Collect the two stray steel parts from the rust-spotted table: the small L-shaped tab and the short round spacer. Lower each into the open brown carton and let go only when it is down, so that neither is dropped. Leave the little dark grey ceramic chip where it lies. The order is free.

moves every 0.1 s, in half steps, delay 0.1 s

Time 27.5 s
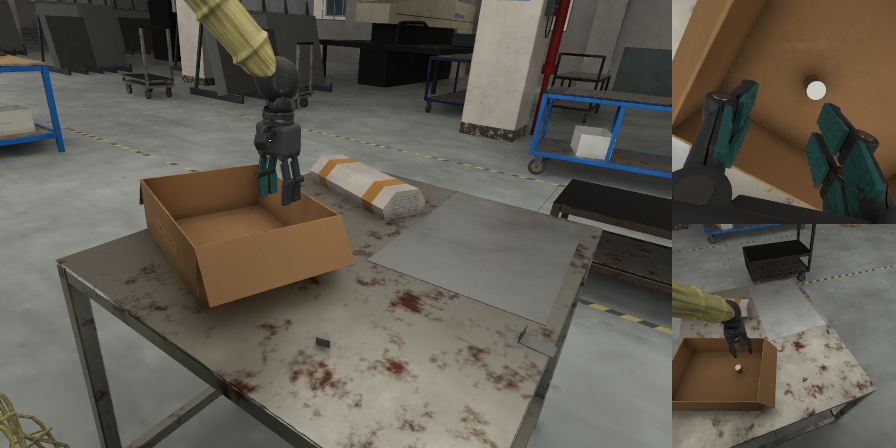C526 R478585464501600501421500561056e396444434

R591478451498502500500e548512495
R593492449e556520501
R595500448e558528507
R593506447e557536513
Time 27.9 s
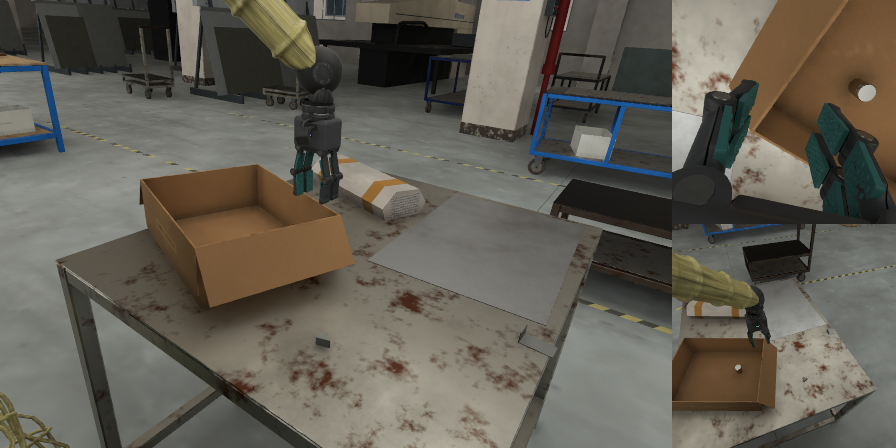C526 R498581453500600500421500562056e405447433

R593506449e559538514
R593508449500502498500e566536504
R595512448e566544508
R593514447
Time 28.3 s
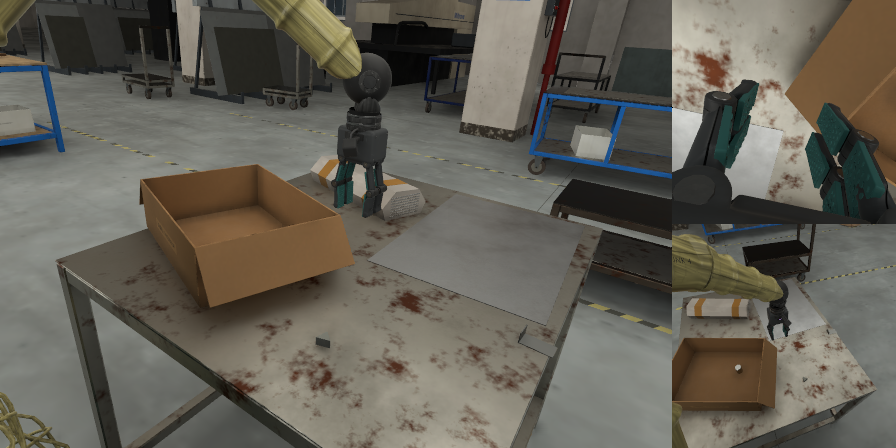C526 R519582441500600500422500562056e419454434

R591516451
R591516449500502500500e580536475
R591520447e577546483
R593522449e571556492
